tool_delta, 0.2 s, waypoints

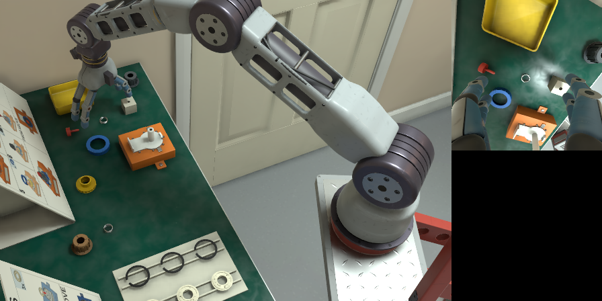R -250 1102 1047, 1 100 0, 65 0 76, 126, tips 18 -73 147, 18 73 147, -18 73 147, -18 -73 147. Camera 1165, 5 77 64, 100 -6 0

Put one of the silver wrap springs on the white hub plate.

R499499498500500508486t500511500i500491500m500491500r500509500
